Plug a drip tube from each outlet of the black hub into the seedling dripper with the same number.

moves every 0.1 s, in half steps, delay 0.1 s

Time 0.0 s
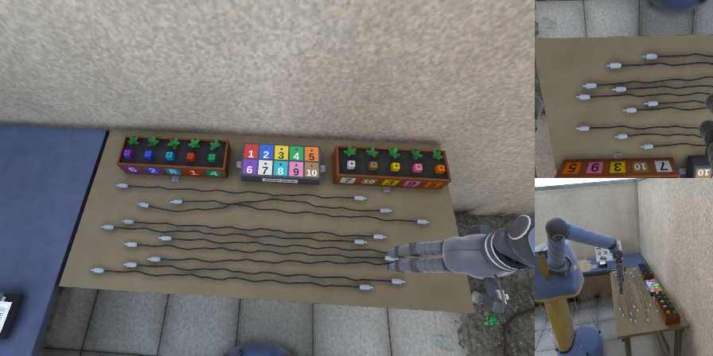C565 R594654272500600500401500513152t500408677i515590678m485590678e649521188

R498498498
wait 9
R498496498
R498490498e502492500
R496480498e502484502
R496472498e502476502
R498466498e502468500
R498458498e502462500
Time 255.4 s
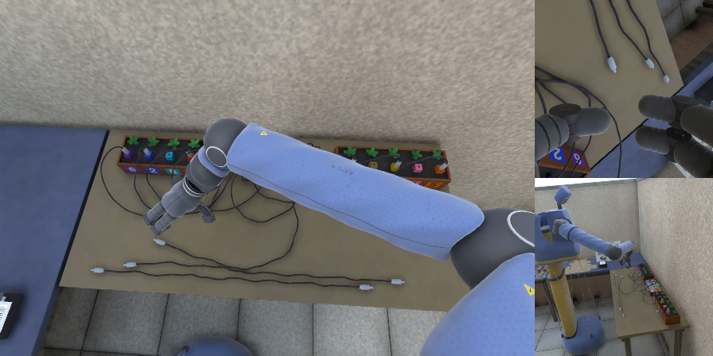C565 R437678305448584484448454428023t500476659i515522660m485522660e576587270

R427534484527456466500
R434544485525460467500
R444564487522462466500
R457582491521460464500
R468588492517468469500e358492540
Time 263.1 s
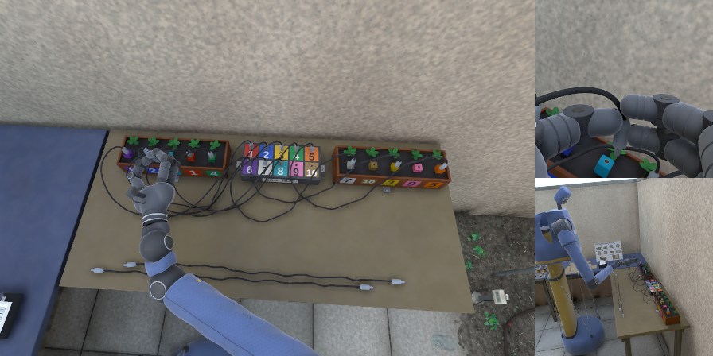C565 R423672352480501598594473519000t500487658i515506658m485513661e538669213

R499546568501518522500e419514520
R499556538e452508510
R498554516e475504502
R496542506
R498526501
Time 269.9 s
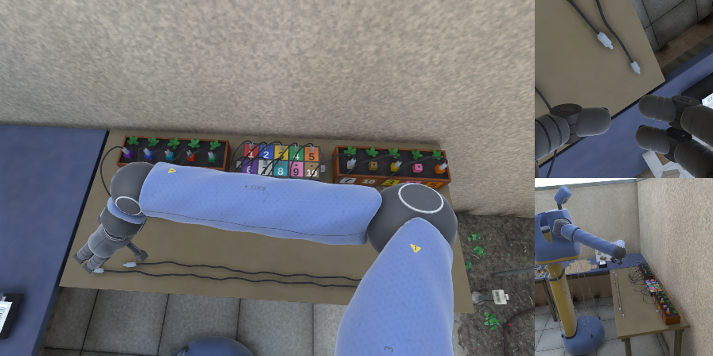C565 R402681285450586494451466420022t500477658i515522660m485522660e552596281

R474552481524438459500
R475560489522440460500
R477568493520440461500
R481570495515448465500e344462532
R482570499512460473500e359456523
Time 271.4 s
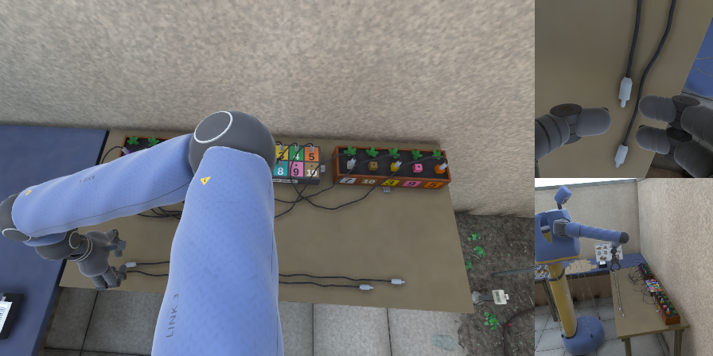C565 R397711281501600497517497402022t500477658i515522660m485522660e494584299

R524552500492500497500
R510542498496500500500
R501528497
R499520498
R499512498
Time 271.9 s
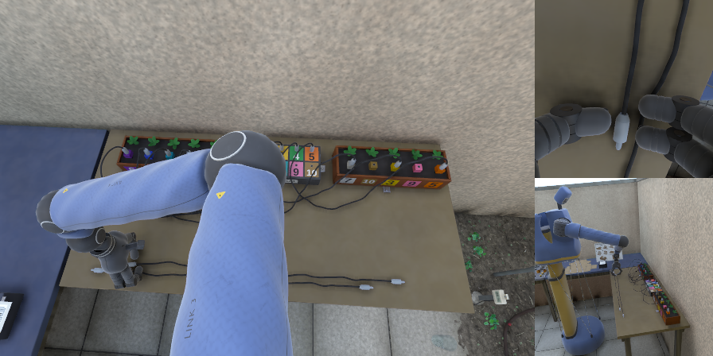C565 R403723281502599489517489402022t500477658i515522660m485522660e497592296

hold
hold
Rt500504501i500495500m500495500
hold
Ri500495500m500495500
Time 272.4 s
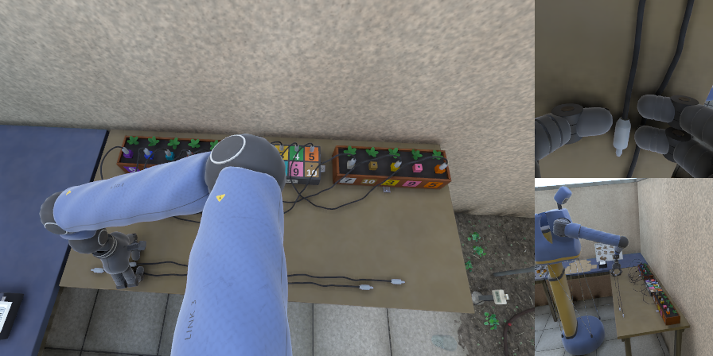C565 R403725281502599489517489402018t500479658i515520660m485520660e497593296

Rt500503500i500495500m500495500
Rt500503500m500495500
Rt500503500
Rt500501499i500498499m500498499
Rt500505497i500494498m500495498
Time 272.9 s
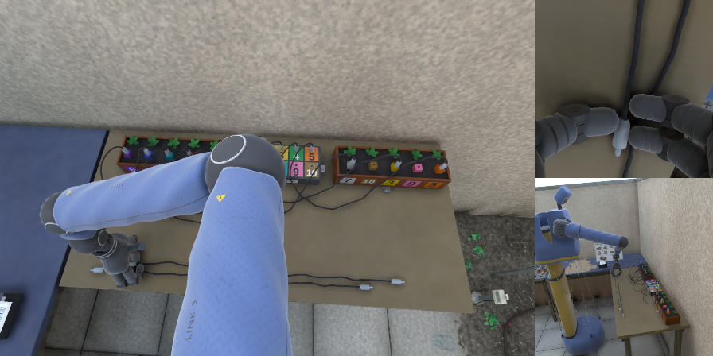C565 R403725281502599489517489402008t500484659i515514660m485515660e497593296

Rt500509494i500491495m500491496
Rt500510494i500491495m500491496
Rt500508496i500494497m500492497
Rt500507497i500496499m500493498
Rt500505498i500498500m500494499
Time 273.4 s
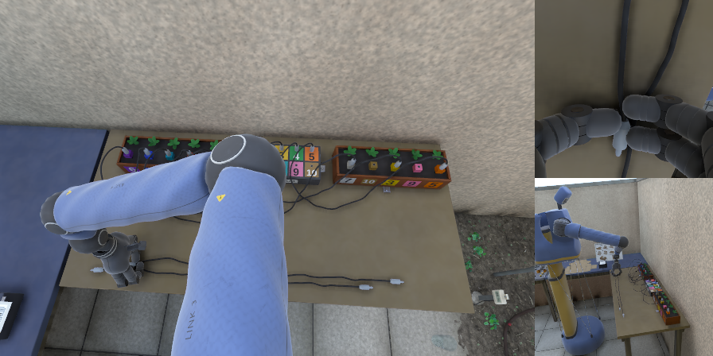C565 R403725281502599489517489402002t500486657i515508658m485513658e497593296

R497500499t500504498i500499500m500495499
Rt500503499i500499500m500496500
R497498499t500504498m500495499
R497488499t500509495i500494497m500492497
R499476498t500514492i500490495m500488494
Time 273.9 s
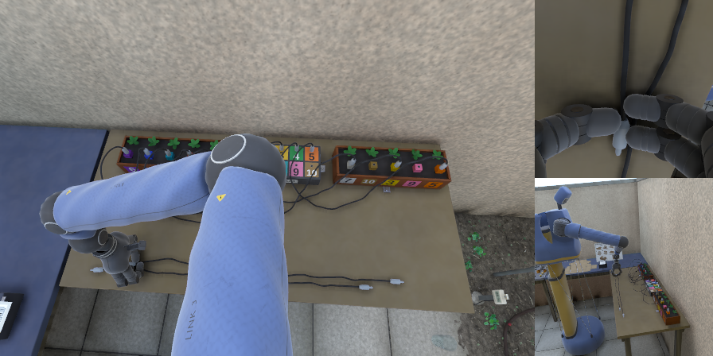C565 R403724281502599489517489402003t500486658i515509659m485513660e497593296

R501460497t500514491i500490494m500487493
R507448497500502500500t500514491i500491495
R523432497497506503500t500515491i500491495m500486494e544458511
R539420500495514509500e581446510
R549422498489524516500e616450501
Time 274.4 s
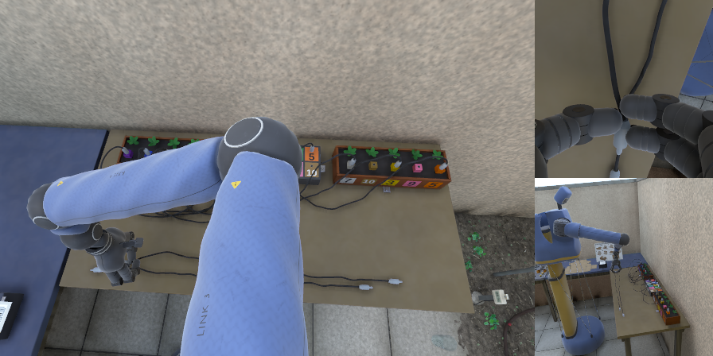C565 R406710281500599489514489402000t500487659i515506658m485513660e502585298

R554430498486532522500e646470484
R555440502482536523500
R560448502480538524500
R561460504480538524500
R560468508479540522500
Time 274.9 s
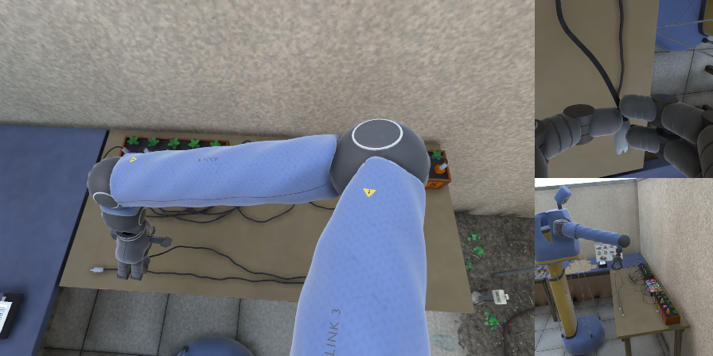C565 R421693281475595479486476404000t500487659i515505659m485513660e540579292

R564476511476542524500
R567480514472546525500
R573484516470550526500e636522397
R578486518466552528500
R579488520465556529500
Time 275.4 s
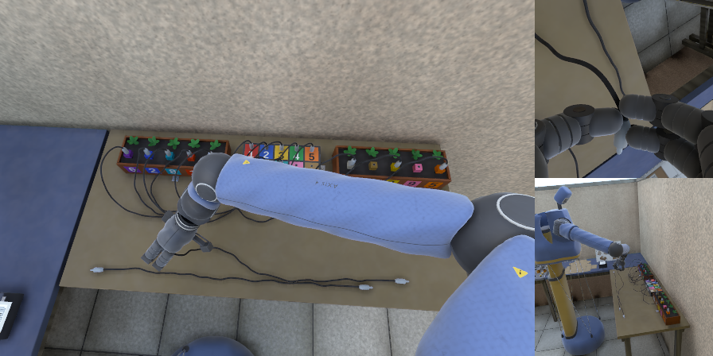C565 R439686285445580475458448426000t500487659i515505659m485513660e578584270

R581494519461558530500
R581496521459558531500
R579498520456558530500
R577498521455558531500e567524383
R574500520457558532500e558520387
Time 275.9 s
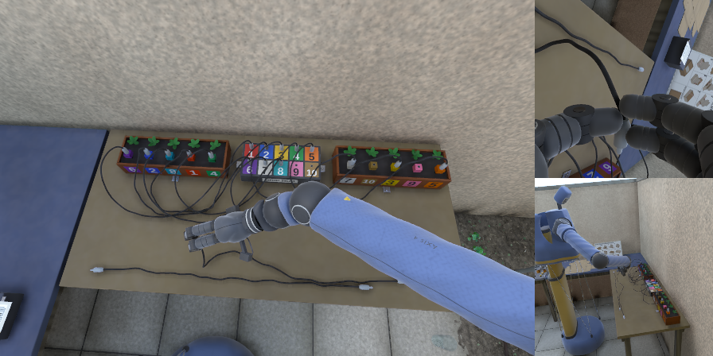C565 R460683292416553487450416480000t500487659i515505659m485513660e605591237

R574502520457558532500e548520391
R574504520455556533500
R572504519457554532500
R571504521460554533500
R570502524460554533500
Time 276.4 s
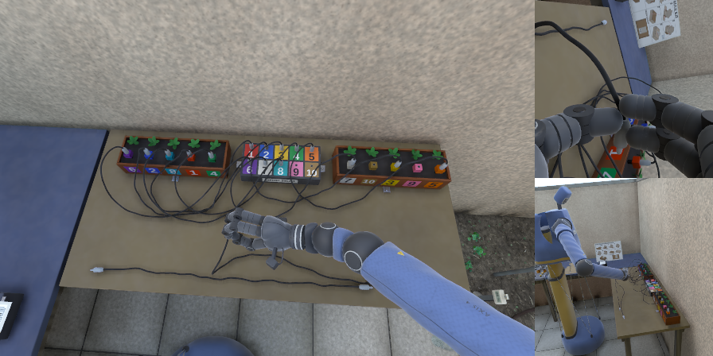C565 R480683299405527517480409536000t500487659i515505659m485513660e617596210

R569502527459554536500
R568504531461554537500
R568504536462556538500
R571502543463558540500e497530449
R571502552466558541500
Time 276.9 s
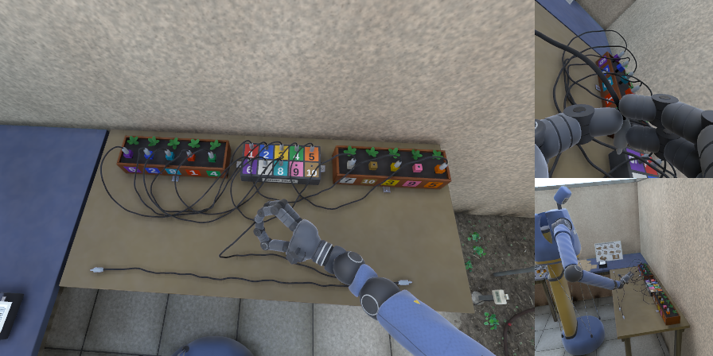C565 R499682309417511555534432565000t500487659i515505659m485513660e620602190

R569504562468560542500
R564506577473562543500
R561506593477562543500
R549510607480560539500e446586511
R536512617485556535500e434592529
